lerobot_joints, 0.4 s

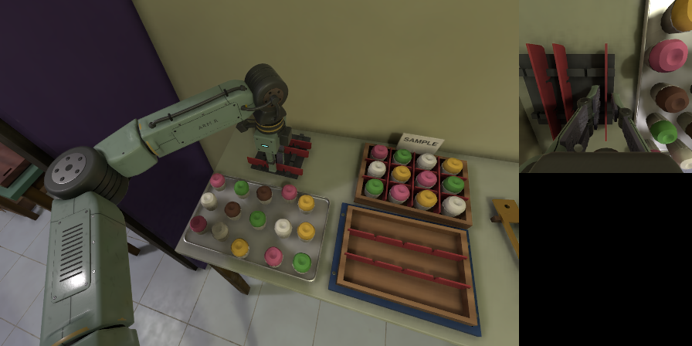R joints -47 92 86 96 -93 -94 43, 759 -9 36, 0 0 -100, -100 4 0, 18. Torso joints 618. Base. Camera 381 -157 584, 50 27 -82, 31 -94 -12
{"j1.pos": -46.9, "j2.pos": 92.3, "j3.pos": 85.6, "j4.pos": 95.8, "j5.pos": -92.6, "j6.pos": -94.1, "j7.pos": 43.4, "grip.pos": 15, "t1.pos": 618.0, "forward.pos": 0.0, "left.pos": 0.0, "turn_left.pos": 0.0}

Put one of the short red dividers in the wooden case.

{"j1.pos": -47.1, "j2.pos": 92.3, "j3.pos": 85.6, "j4.pos": 96.1, "j5.pos": -92.6, "j6.pos": -94.1, "j7.pos": 43.3, "grip.pos": 0, "t1.pos": 618.0, "forward.pos": -0.1, "left.pos": 0.0, "turn_left.pos": 0.0}
